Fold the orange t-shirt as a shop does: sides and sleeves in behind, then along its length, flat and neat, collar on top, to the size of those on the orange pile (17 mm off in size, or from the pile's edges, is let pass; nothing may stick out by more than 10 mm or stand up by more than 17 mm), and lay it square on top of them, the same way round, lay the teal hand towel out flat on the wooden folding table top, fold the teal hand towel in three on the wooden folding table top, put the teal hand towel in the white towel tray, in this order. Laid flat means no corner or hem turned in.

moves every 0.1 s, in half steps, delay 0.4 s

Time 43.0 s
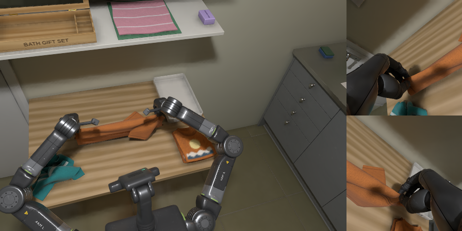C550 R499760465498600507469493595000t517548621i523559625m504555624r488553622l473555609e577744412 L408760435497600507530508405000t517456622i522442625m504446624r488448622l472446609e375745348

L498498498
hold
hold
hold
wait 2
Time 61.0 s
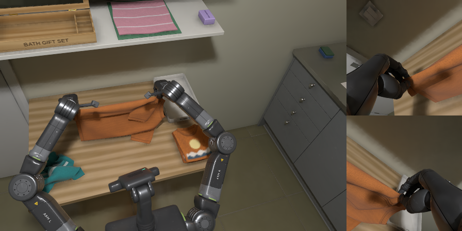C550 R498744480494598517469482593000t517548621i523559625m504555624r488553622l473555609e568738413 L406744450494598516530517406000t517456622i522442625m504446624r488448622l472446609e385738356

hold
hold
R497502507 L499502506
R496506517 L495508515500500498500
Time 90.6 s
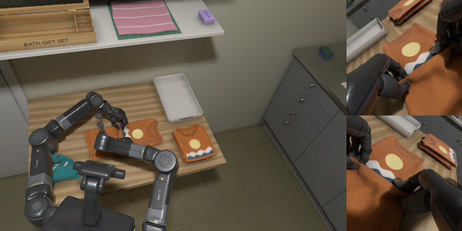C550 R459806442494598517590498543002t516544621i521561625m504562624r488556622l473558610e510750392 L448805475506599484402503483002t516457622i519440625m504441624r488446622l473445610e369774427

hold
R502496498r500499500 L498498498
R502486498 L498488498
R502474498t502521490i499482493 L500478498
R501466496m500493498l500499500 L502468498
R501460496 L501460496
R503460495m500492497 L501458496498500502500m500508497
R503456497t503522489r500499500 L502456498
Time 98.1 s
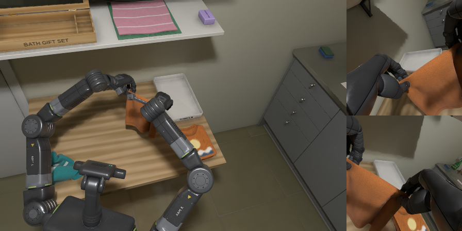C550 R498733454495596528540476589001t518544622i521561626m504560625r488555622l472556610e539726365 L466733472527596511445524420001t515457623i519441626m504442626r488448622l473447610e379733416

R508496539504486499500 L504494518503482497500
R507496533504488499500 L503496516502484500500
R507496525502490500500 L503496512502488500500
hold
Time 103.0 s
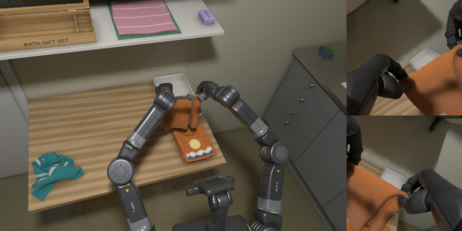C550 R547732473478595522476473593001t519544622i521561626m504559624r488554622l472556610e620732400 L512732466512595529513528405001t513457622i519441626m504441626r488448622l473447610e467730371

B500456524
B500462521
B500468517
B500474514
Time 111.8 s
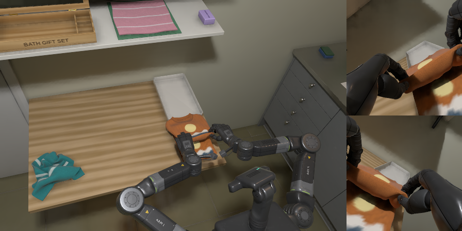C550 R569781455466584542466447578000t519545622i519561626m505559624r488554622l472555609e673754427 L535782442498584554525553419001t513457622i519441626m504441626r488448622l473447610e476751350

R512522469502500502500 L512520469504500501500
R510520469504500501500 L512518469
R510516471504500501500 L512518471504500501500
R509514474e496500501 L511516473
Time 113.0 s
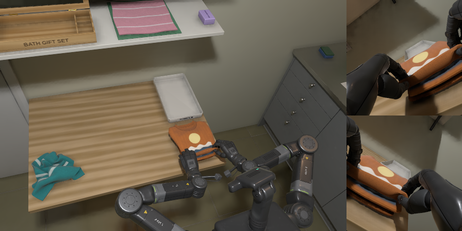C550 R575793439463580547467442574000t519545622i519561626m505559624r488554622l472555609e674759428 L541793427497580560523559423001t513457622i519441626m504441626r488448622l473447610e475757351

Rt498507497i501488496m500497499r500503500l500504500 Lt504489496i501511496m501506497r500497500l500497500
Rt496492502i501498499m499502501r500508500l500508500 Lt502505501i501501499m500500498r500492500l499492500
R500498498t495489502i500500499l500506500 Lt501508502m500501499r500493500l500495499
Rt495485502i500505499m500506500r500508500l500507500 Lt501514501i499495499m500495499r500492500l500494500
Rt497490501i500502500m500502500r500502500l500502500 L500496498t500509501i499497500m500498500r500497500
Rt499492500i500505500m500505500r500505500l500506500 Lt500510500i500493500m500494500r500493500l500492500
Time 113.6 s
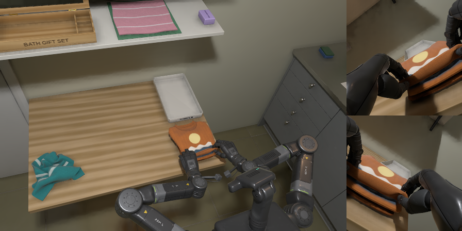C550 R575793439464580547467441574001t520544622i521561626m504559625r488555622l472557609e674759428 L541793427497580560523559423001t514457623i522441626m504441626r488447622l473446610e475757351

Rt500498500i500502500m500502500r500503500l500503500 Lt500502500i500497500m500497500r500496500l500494500
Rt501497500i500505500m500505500r500506500l500506500 L502496500t500504500i500494500m500494500r500494500l500492500
R502496498i500503500m500503500r500503500l500503500 L502494500t500501500i500497500m500497500r500497500l500497500
R502494498t500496500i500504500m500504500r500504500l500504500 L502494498498500500500t500504500i500495500m500495500r500495500l500495500
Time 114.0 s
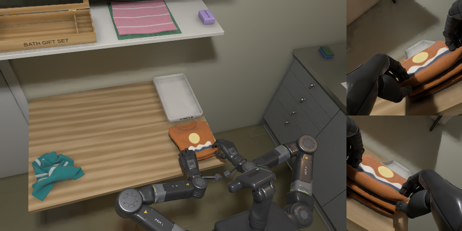C550 R575793439464580547467441574019t515530624i521563625m504563625r488563622l472565610e674759428 L541793427497580560524559423017t515469624i521438625m504438625r488438622l472438609e475757351

R502492498498500498500t500498500r500502500 L501492496496500501500t500502500i500498500m500498500r500498500l500498500
R501488496t500497500i500503500m500503500r500503500l500503500 L503488495496500499500t500503500i500497500m500497500r500497500l500497500
R503482493495500497500i500503500 L503482493493500497500t500503500i500498500m500498500r500498500l500497500
R502478491493500497500t500497500m500502500r500502500l500502500 L503478493493500497500i500498500m500497500r500497500
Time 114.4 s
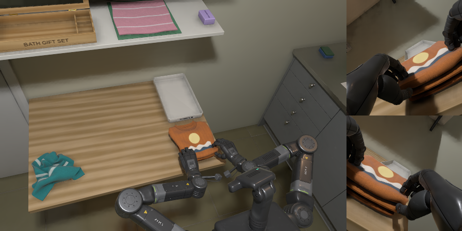C550 R575793439464580547467441574027t515526624i521568625m504568625r488569622l472570610e674759428 L541793427497580560524559423027t515474624i521432625m504432625r487432622l472430609e475757351

R503474493491500498500i500502500m500502500r500502500l500502500 L503474493493500497500t500503500i500498500l500498500e500478490
R503472495491500496500 L503472495491500498500e502474491
R502468500489500496500t500499500 L500468498489500496500r500499500e501474487
R503466503485500495500e504484491 L496464501485500495500e501474484
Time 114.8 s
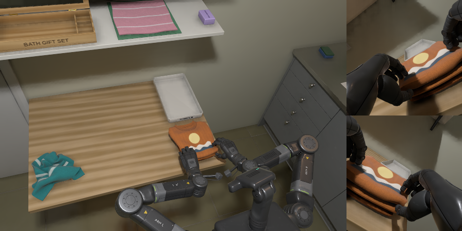C550 R575791439465581546466443575034t515523624i521571625m504571625r488572622l472574610e674758428 L541791426497582557524556421033t515477624i521429625m504429625r487428622l472426609e475755351

R506460507482502494500e510474490 L490462502482500494500
R509458512480500492500 L486460503480500492500
R510450516480500492500t500499500i500501500m500501500r500501500l500501500 L481452506480500492500i500499500m500499500l500499500
R512446520480500492500 L479444507480500492500
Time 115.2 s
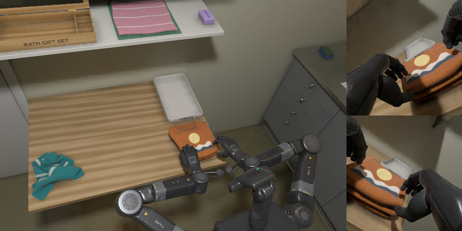C550 R576787438467585541465449578037t515521624i521573625m504573625r488574622l472575610e675754426 L541787425499585552525551418038t515480624i521427625m504427625r487426622l472425609e475751348

R513444522480500492500 L477442509480500492500e505474485
R514440526480500494500 L473440510480500492500
R513442524480500494500 L474442512482500494500
R510462516 L483462506487500497500
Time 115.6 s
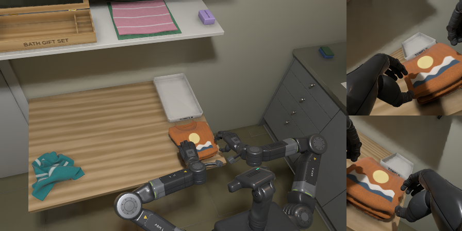C550 R577779440471591529463461584038t515520624i521573625m504573625r488574622l472576610e678749424 L539779426503591541527539412038t515480624i521427625m504427625r487426622l472424609e475747344

L492482502
R502496500500500500500
L502496498502500500500
hold
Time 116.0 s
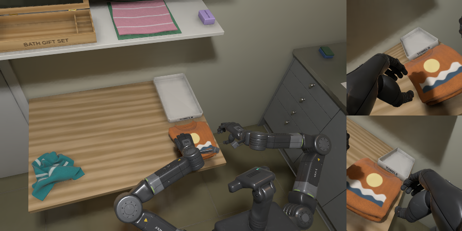C550 R579770444475595518461473588039t515520624i521574625m504574625r488575622l472576610e679745421 L535770427507595530529527408039t515480624i521426625m504426625r487426622l472424609e476742342

B502503496
B509511486
L498500500 B519523472
B529533458
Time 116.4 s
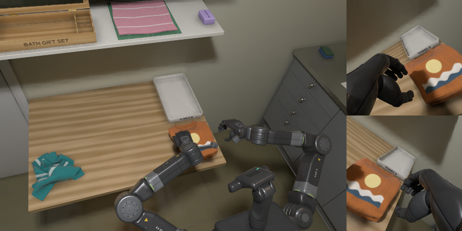C550 R580767445476596514461477589039t515520624i521574625m504574625r488575622l472576610e679744421 L533767428508596526529522407039t515480624i521426625m504426625r487426622l472424609e476742342

B536540449
B539544444
B539544445
B535539449
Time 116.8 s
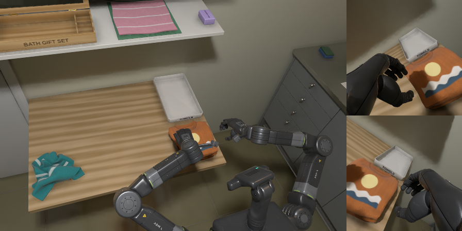C550 R581766448476596516465477591039t515520624i521574625m504574625r488575622l472576610e678744420 L534766432509596526525523406039t515480624i521426625m504426625r487426622l472424609e472742349

B528531459
B519522472
B509511487
hold
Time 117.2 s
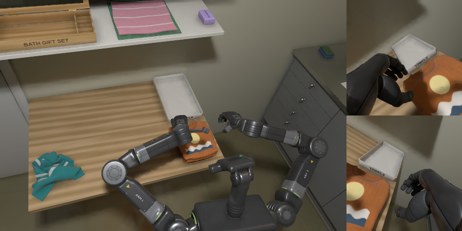C550 R580767460480596519479477595039t515520624i521574625m504574625r488575622l472576610e672745417 L531767453514596524510522403039t515480624i521426625m504426625r487426622l472424609e458742379

hold
hold
hold
hold
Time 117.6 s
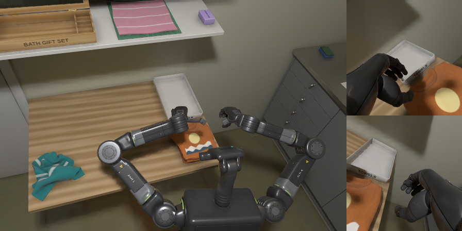C550 R581767467481596520488477597039t515520624i521574625m504574625r488575622l472576610e670744415 L531767464516596522502522403039t515480624i521426625m504426625r487426622l472424609e453741397

hold
hold
hold
hold
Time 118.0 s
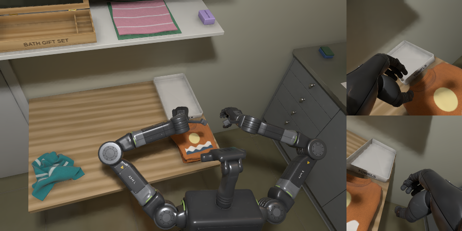C550 R582767466481596521488477597039t515520624i521574625m504574625r488575622l472576610e670744415 L532766463516596523502523403039t515480624i521426625m504426625r487426622l472424609e453742396

hold
R507498496 L505498503500506502500t500501500r500499500
R513498493500498498500 L510498508498510502500
R519498492499498496500 L513498512499514504500
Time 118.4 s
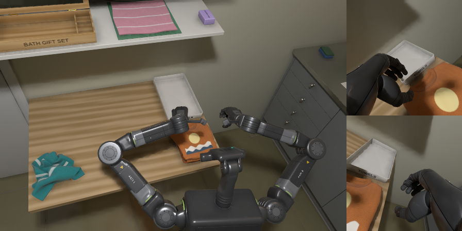C550 R582767466481596521488477597039t515520624i521574625m504574625r488575622l472576610e670744415 L532766463516596523502523403039t515480624i521426625m504426625r487426622l472424609e453742396

R521498491497496497500 L513498514497516505500
R523496493497496497500 L515500513497520505500
R525496491497496497500 L516500515497520505500
R525498491497496497500 L517500515497522505500
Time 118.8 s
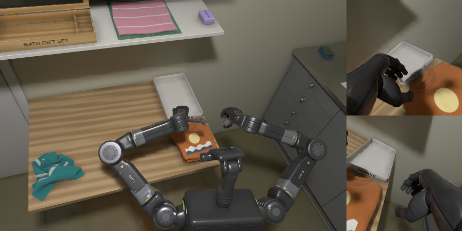C550 R583767466482596520487477596039t515520624i521574625m504574625r488575622l472576610e671745415 L533767464515596521497522403039t515480624i521426625m504426625r487425622l472424609e453742397

R527498490497496495500t500499500i500501500m500501500r500501500l500501500 L518500517497522507500
R527498490497496495500 L518502517497524507500
R528496490499496494500 L518504517497526507500
R528498490497496495500 L518506517497526507500
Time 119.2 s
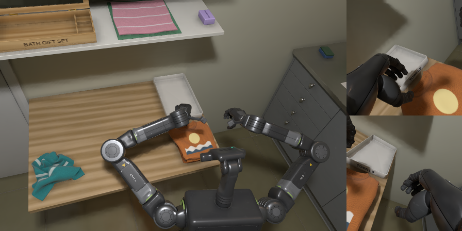C550 R588767464484597518484479597039t515520624i521574625m504574625r488575622l472576610e674746413 L536767467515597517484520403040t515481624i521426625m504426625r487425622l472424609e455743399

R528498490497496495500 L520506516497526507500
R527498490497496495500 L520508516497526507500e521506522
R527496492497494495500 L518508517495528507500e523504522
R527496492497494495500 L518510517495528507500
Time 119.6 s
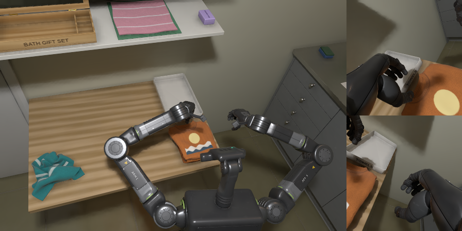C550 R593767463487598516481481596041t515519624i521575625m504575625r488576622l472577610e677747410 L539768470513598513467516407040t515481624i521426625m504426625r487425622l472424609e458744403

R527498492497496495500t500499500i500501500m500501500r500501500l501501500 L518512517495528507500
R525498493497496495500 L519512514497528507500
R523496491497496495500 L517512513497530507500
R523496491497494495500 L517514511497530507500
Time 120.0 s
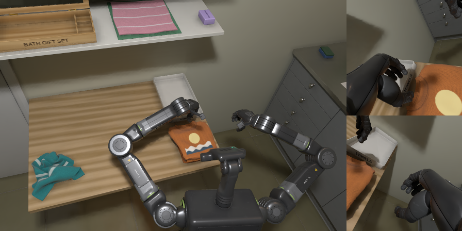C550 R599767461490599513477485596041t515519624i521575625m504575625r488576622l472577610e680748407 L543770474509599508450512414040t515481624i521426625m504426625r487425622l472424609e461745407

R523496493497494495500t501499500l500501500 L517512511495528507500
R521498493497496495500 L517514511495526507500
R519498494497496495500 L514516509497526507500
R519498494499496494500 L514518507499526506500
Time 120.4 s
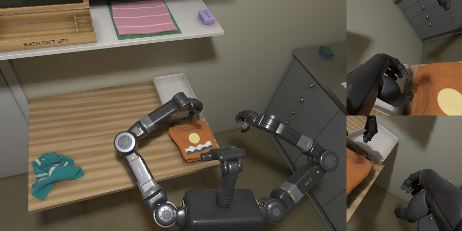C550 R604767460493599511474488596043t514518624i521576625m504576625r488576622l473578610e683750405 L546773477506600504434507425040t515481624i521426625m504426625r487425622l472424609e466748412

R517498494 L512518508499524504500
R515498495 L511524506498522502500
R513498495 L510528506500522500500
R514498497 L509534504500520500500
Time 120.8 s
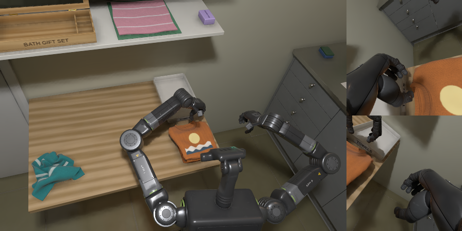C550 R608767459496600509470491595043t515518624i521576625m504576625r488576622l473579610e685751403 L550776479501600501421502438040t515481624i521426625m504426625r487425622l472424609e472751417

R511496496 L509534502500520500500e510522510
R509496496 L507534503500518500500e508518507
R509496496 L505532503500516500500e508518507
R507498496 L504530501500514498500e508524509
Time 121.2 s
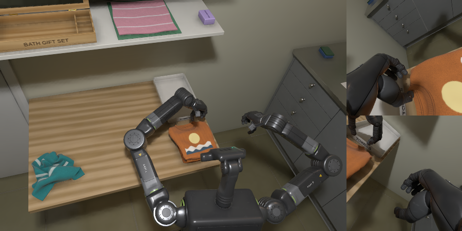C550 R611767459497600509469491595043t515518624i521576625m504576625r488576622l473579610e687752401 L552781481500600500414500450040t515481624i521426625m504426625r487425622l472424609e475755420

R505498497 L504526499500512500500
R502498498 L502514500
hold
hold
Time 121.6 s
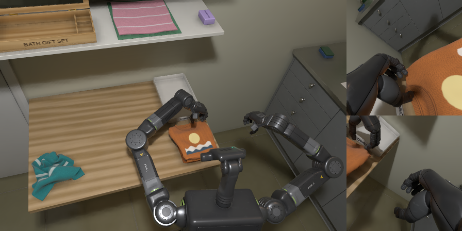C550 R614767458497600509469491595043t515518624i521576625m504576625r488576622l473579610e688753399 L553788482500600500408499462040t515481624i521426625m504426625r487425622l472424609e477758422

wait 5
R495496497 Lt500497500i500501500m500501500r500501500
L500502498t501493500i500503500m500502500
L503506497502502498500t500499500i500500501m500501500r500504500l501503500
R500498498 L505508497t500494499i500503500m500502500r500507500l500507500
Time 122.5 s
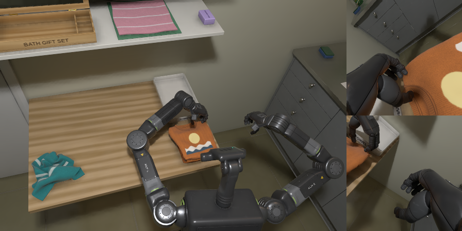C550 R615767458497600509469491595043t515518624i521576625m504576625r488576622l473579610e688753399 L554791482499600500406499466040t515481624i521426625m504426625r487425622l472424609e478761422

L503508497t500501500i500501500r500502500l500502500
L502508498
L502510498i500501500m500501500l500498500
L502508498
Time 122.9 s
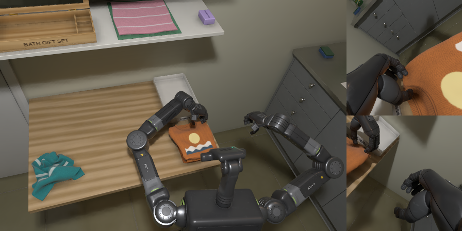C550 R614767458497600509469491595043t515518624i521576625m504576625r488576622l473579610e688753399 L555792482500600500406500466035t515477624i521427626m504427625r487428622l472426609e478761422

L502508498
L500508498
L500510498
L498498498
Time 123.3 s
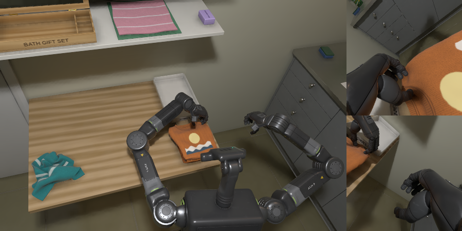C550 R615767458497600509469491595043t515518624i521576625m504576625r488576622l473579610e688753399 L555794482500600500406500466033t515477624i521429625m504429625r487429622l472427609e478763423

Li500499500
Lt500499500
Li500499500
hold
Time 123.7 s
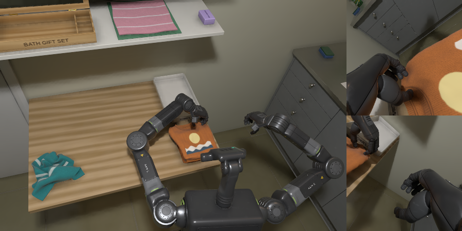C550 R615767458497600509469491595043t515518624i521576625m504576625r488576622l473579610e688753399 L556795482501600501406501466032t515477624i521431625m504429625r487429622l472427609e478764423

Li501498500
Li501498501
hold
L499500496i500499501
L499502496
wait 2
Li500501500m500501500r500502500l500501500
